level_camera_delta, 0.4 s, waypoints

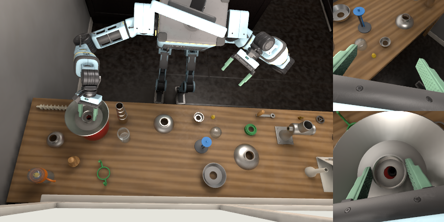R -299 1042 360, -16 77 -61, -97 0 25, 61. L 412 929 556, -54 65 -53, -60 14 79, 110. Base. Camera 2013, 8 93 36, 100 -9 0

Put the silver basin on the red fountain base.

R496517497500500500486 L500500500 B500500500
